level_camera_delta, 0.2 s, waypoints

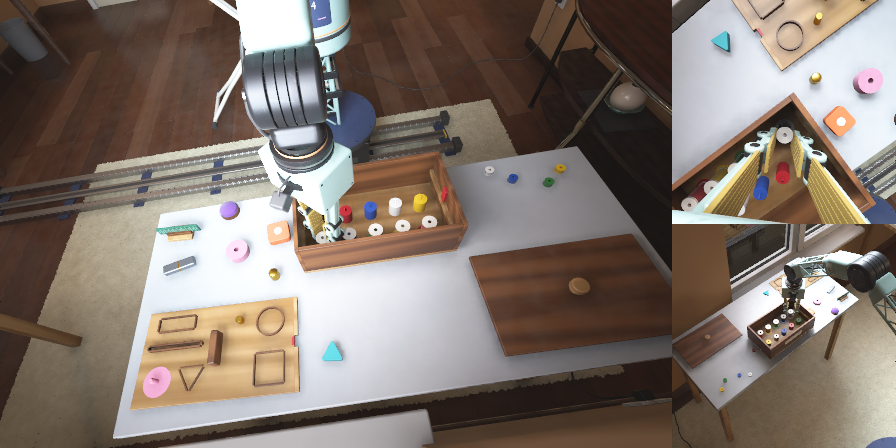R -81 565 335, 0 100 0, -78 0 62, 29. Camera 1363, -9 84 53, 99 10 0

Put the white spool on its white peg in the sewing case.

R500500500500500500510
